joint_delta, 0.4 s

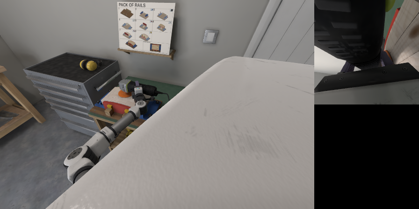R joints 3 65 88 87 23 -49 1, 776 -552 181, 77 -64 -2, -1 1 -100, 61. Torso joints 668. Base. Head -52 42. Camera 222 -66 666, 46 -58 -67, -79 -62 0

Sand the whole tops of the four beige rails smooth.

R511498506520496467515490 B500500500
